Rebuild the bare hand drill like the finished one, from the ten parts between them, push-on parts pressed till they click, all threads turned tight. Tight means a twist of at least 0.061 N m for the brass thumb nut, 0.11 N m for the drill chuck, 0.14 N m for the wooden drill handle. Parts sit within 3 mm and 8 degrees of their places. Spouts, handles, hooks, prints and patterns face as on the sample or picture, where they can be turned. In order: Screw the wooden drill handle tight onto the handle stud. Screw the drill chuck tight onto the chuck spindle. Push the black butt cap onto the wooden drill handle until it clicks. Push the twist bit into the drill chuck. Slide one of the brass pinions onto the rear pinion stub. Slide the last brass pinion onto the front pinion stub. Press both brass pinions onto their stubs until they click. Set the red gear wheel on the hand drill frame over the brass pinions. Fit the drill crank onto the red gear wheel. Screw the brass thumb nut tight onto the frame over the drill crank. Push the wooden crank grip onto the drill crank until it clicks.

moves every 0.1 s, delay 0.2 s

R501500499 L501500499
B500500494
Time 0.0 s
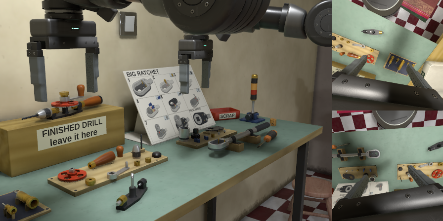C510 R516527480500600500450500414110e590485450 L454519404500600500449500414110e516479355

B500500479
R502501500 L502500500 B500500461
B500500449
R504501502 L503500502 B500500449
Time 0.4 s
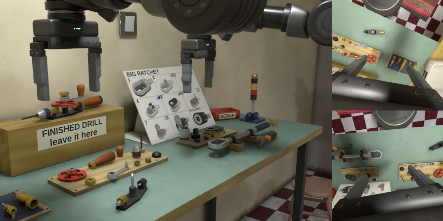C510 R521527484500600500445500416110e594485451 L455519411500600500445500417110e515479359

B500500462
B499500480
R498500497
R498500496 L499501495
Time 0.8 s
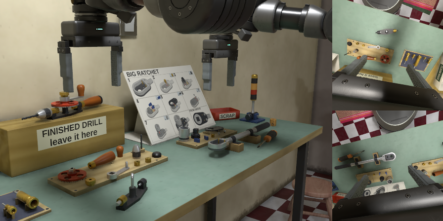C510 R534527493500600500436500423110e602485451 L461518428500600500436500423110e514479369

hold
hold
hold
hold
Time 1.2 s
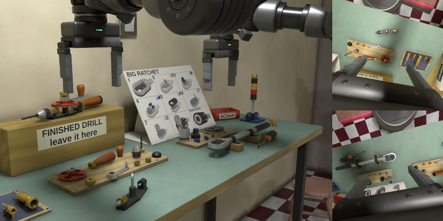C510 R534527492500600500436500423110e602485450 L461518427500600500436500423110e514479368

hold
hold
hold
hold
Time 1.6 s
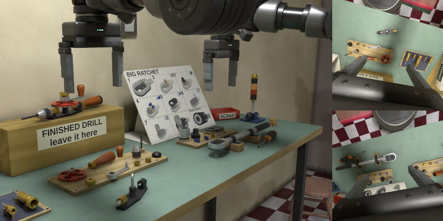C510 R534527492500600500436500423110e602485450 L461519427500600500436500423110e514479368

hold
R501500499 L501499500
L499497502501502502500
L496494507502505505500
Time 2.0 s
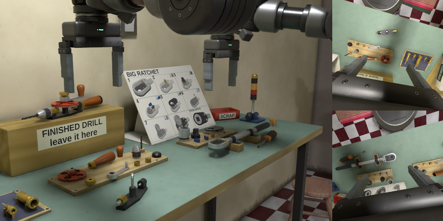C510 R534527492500600500436500423110e602485450 L461519427500600500436500423110e514479368

L493490512502507507500
L491486518503510509500
L489483522504512512500
L489480526504515515500
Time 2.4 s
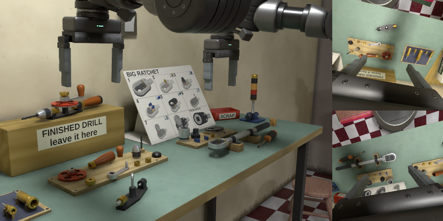C510 R534527492500600500436500423110e602485450 L458515431492600503430496429110e512478368

L489476529504517517500
L490473533504520518500
L493472535504523520500
L497471537504525522500
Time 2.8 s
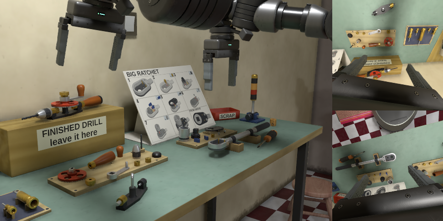C510 R534527492500600500436500423110e602485450 L453506443472595511418482446110e505476368

L501471537503527523500e472484503
L505472536502528524500e473483504
L510475534501531526500e474483504
L515478532500532527500e475482503
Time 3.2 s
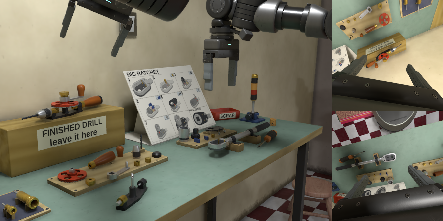C510 R534527492500600500436500423110e602485450 L452495458452583527413457476110e494470367

L520485527498532526500e478483502
L524490522497532527500e479484501
L527497516496532526500e481486498
L530503511495533526500
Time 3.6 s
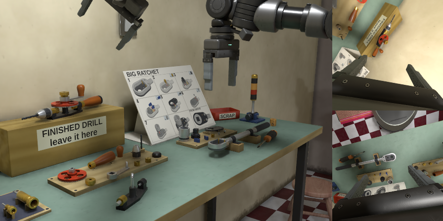C510 R534527492500600500436500423110e602485450 L458488469441565549432428513110e482462364

L533507508495535524500e479481495
L537514505494538520500e475475494
L540524497491541514500e470466494
L535537480485539507500e468460494
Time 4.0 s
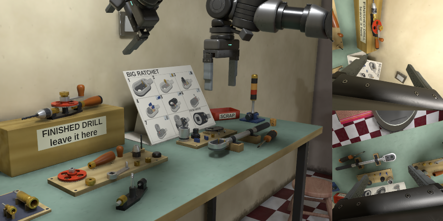C510 R534527492500600500436500423110e602485450 L469490474451551570472414543110e471453361

L525547460479533501500e469457494
L512552441474526497500e473457494
L500551426471519495500e476457494
L489546414469513494500e479458493
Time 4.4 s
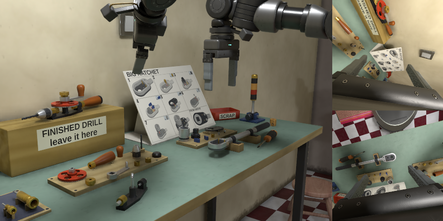C510 R534527492500600500436500423110e602485450 L480506462482567572502427568110e459437357

L481538408467508494500e483461494
L476528406468504495500e486464494
L476519410470500496500e490470496
L477512416472497497500e492474497
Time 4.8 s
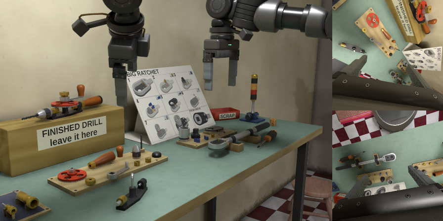C510 R534527492500600500436500423110e602485450 L474521428496591541508459591110e451422351

L479504427476495498500e495480499
L483500437479495499500e496483500
L487498450484495499500e498488502
L492498465488496500500e499492505
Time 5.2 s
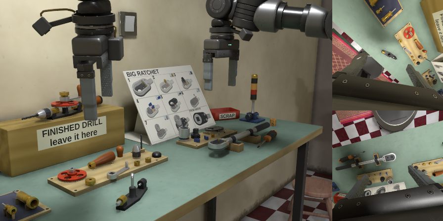C510 R534527492500600500436500423110e602485450 L466523399499599511503489599110e448412347

L496499480e500496506
L500500492497499500500e501500508
hold
hold
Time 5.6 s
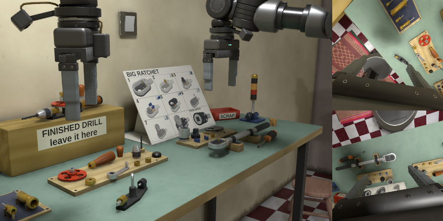C510 R534527492500600500436500423110e602485450 L464522390500600501499499600110e447410346

hold
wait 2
L502501498
hold
L502501498
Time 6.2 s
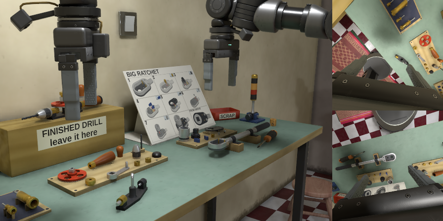C510 R534527492500600500436500423110e602485450 L464522390500600500499500600110e448410346

L502501498
hold
hold
hold
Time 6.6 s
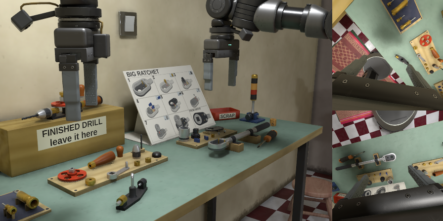C510 R534527492500600500436500423110e602485450 L464523389500600500499500600110e448410346

R499499499501499500500
R495497499502497501500
R489494500504494502500
R484490499506491502500
R478487498508488502500
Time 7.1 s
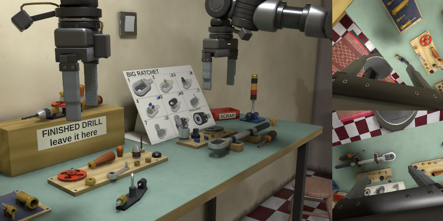C510 R531526491499600502439501420110e602485451 L464523389500600500499500600110e448410346

R473484496510485503500
R469482493511482504500
R467479489513480504500
R465478485515477504500
